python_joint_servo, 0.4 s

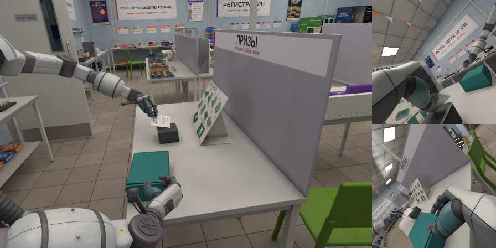R joints 82 62 -92 86 1 42 148, 683 -225 922, -29 94 -19, 96 28 -10, 28, tips 22 34 153, 30 83 155, 6 83 154. L joints 75 72 -83 81 11 54 58, 694 402 930, 37 -66 -65, -33 56 -76, 0, tips 21 -48 152, 29 -64 154, 6 -64 154. Torso joints 494. Base. Camera 690 -870 1400, 14 91 -39, 99 -17 -3
right.servo_j([1.425, 1.075, -1.606, 1.493, 0.025, 0.741, 2.587])
right.gripper.move(0.028)
right.move_thumb(0.022, 0.034, 0.153)
right.move_index(0.030, 0.083, 0.155)
right.move_middle(0.006, 0.083, 0.154)
left.servo_j([1.315, 1.256, -1.446, 1.411, 0.188, 0.937, 1.007])
left.gripper.move(0.000)
left.move_thumb(0.021, -0.048, 0.152)
left.move_index(0.029, -0.064, 0.154)
left.move_middle(0.006, -0.064, 0.154)
torso.move(0.494)
base.move(0.000, 0.000, 0.000)

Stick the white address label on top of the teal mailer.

right.servo_j([1.425, 1.074, -1.606, 1.492, 0.024, 0.741, 2.587])
right.move_index(0.030, 0.082, 0.155)
left.servo_j([1.360, 1.303, -1.426, 1.470, 0.155, 0.915, 1.084])
left.move_thumb(0.022, -0.057, 0.149)
left.move_index(0.029, -0.057, 0.151)
left.move_middle(0.006, -0.060, 0.152)
